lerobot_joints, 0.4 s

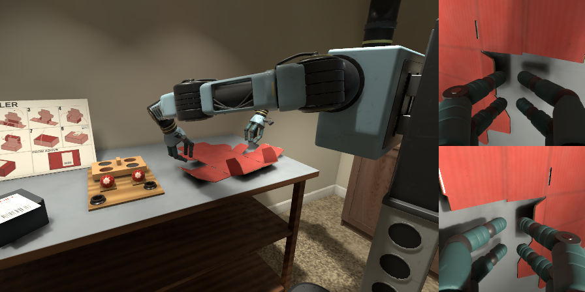R joints 74 35 -81 51 -72 74 101, 603 -208 56, 1 47 -88, 1 88 47, 11, tips 18 -14 132, 19 14 131, -19 14 131, -19 -14 131. L joints 78 32 -91 48 -64 72 98, 607 199 56, 0 -47 -88, 1 88 -47, 12, tips 19 14 131, 19 -14 131, -19 -14 131, -19 13 131. Torso joints 659. Base. Camera -147 684 385, 71 -64 -30, -66 -75 2
{"right_j1.pos": 73.7, "right_j2.pos": 34.8, "right_j3.pos": -81.3, "right_j4.pos": 51.4, "right_j5.pos": -72.2, "right_j6.pos": 73.9, "right_j7.pos": 100.8, "right_grip.pos": 10, "right_thumb_x.pos": 18.4, "right_thumb_y.pos": -13.7, "right_thumb_z.pos": 131.5, "right_index_x.pos": 18.6, "right_index_y.pos": 13.8, "right_index_z.pos": 131.2, "right_middle_x.pos": -18.6, "right_middle_y.pos": 13.7, "right_middle_z.pos": 131.1, "right_ring_x.pos": -18.6, "right_ring_y.pos": -13.9, "right_ring_z.pos": 131.2, "left_j1.pos": 78.4, "left_j2.pos": 32.1, "left_j3.pos": -91.1, "left_j4.pos": 48.1, "left_j5.pos": -64.4, "left_j6.pos": 71.9, "left_j7.pos": 98.1, "left_grip.pos": 11, "left_thumb_x.pos": 18.9, "left_thumb_y.pos": 13.9, "left_thumb_z.pos": 131.0, "left_index_x.pos": 18.6, "left_index_y.pos": -14.1, "left_index_z.pos": 131.2, "left_middle_x.pos": -18.6, "left_middle_y.pos": -13.5, "left_middle_z.pos": 131.3, "left_ring_x.pos": -18.6, "left_ring_y.pos": 13.3, "left_ring_z.pos": 130.7, "t1.pos": 659.3, "forward.pos": 0.0, "left.pos": 0.0, "turn_left.pos": 0.0}

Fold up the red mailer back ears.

{"right_j1.pos": 72.0, "right_j2.pos": 30.3, "right_j3.pos": -82.4, "right_j4.pos": 48.2, "right_j5.pos": -73.4, "right_j6.pos": 71.4, "right_j7.pos": 101.3, "right_grip.pos": 10, "right_thumb_x.pos": 18.4, "right_thumb_y.pos": -14.1, "right_thumb_z.pos": 131.5, "right_index_x.pos": 18.6, "right_index_y.pos": 13.5, "right_index_z.pos": 131.3, "right_middle_x.pos": -18.6, "right_middle_y.pos": 13.8, "right_middle_z.pos": 131.4, "right_ring_x.pos": -18.6, "right_ring_y.pos": -14.3, "right_ring_z.pos": 131.3, "left_j1.pos": 76.2, "left_j2.pos": 29.0, "left_j3.pos": -91.7, "left_j4.pos": 45.5, "left_j5.pos": -65.1, "left_j6.pos": 69.5, "left_j7.pos": 98.0, "left_grip.pos": 11, "left_thumb_x.pos": 18.9, "left_thumb_y.pos": 13.6, "left_thumb_z.pos": 131.0, "left_index_x.pos": 18.6, "left_index_y.pos": -14.3, "left_index_z.pos": 131.4, "left_middle_x.pos": -18.6, "left_middle_y.pos": -13.6, "left_middle_z.pos": 131.3, "left_ring_x.pos": -18.6, "left_ring_y.pos": 13.1, "left_ring_z.pos": 130.7, "t1.pos": 659.4, "forward.pos": 0.0, "left.pos": 0.1, "turn_left.pos": 0.0}
